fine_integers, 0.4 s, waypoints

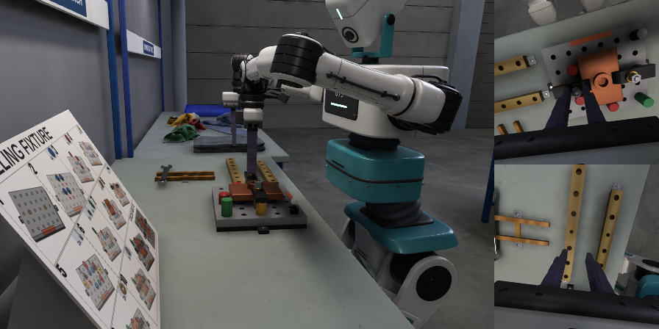R 352 -304 128, 0 0 -100, -100 7 0, 39. L 368 -54 104, 0 0 -100, 16 99 0, 26. Base. Camera 575 950 372, -18 -95 -25, -98 19 2
35216,-30404,12754,21450,-22949,48,3938,36809,-5415,10405,-2462,-31286,3,2634,0,0,0

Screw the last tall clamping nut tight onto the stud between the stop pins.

35209,-30339,12845,21442,-22937,41,3938,36725,-5389,10396,11327,-29291,-4,34,18,-6,-3
